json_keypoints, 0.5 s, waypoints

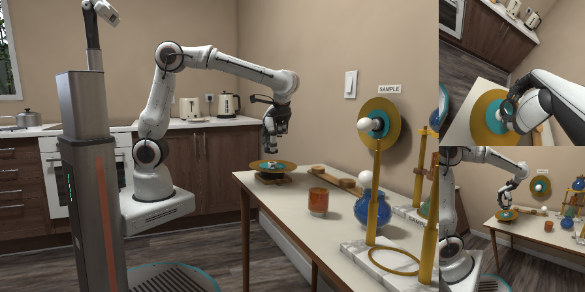R 472 -257 143, 0 1 -100, 68 74 1, 46, tips 20 31 176, 33 98 178, 8 100 178, -14 61 80, -31 60 72. Base. Camera -427 -929 366, 66 73 -19, 74 -68 -3
{"arm": {"points": [471.9, -257.9, 262.5, 449.5, -281.2, 142.3, 494.2, -232.4, 142.7], "thumb": [20.4, 31.5, 176.4], "index": [33.5, 97.9, 177.9], "middle": [8.5, 100.0, 178.3], "ring": [-14.3, 60.8, 79.6], "little": [-31.4, 59.7, 72.4]}, "base": [0.0, 0.0, 0.000]}

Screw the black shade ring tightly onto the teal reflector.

{"arm": {"points": [475.8, -261.5, 223.4, 458.5, -279.7, 103.3, 493.3, -241.5, 103.6], "thumb": [22.2, 57.0, 170.5], "index": [32.2, 87.5, 175.0], "middle": [8.4, 86.0, 173.3], "ring": [-14.8, 60.7, 79.0], "little": [-30.4, 59.0, 72.2]}, "base": [0.1, 0.0, 0.000]}
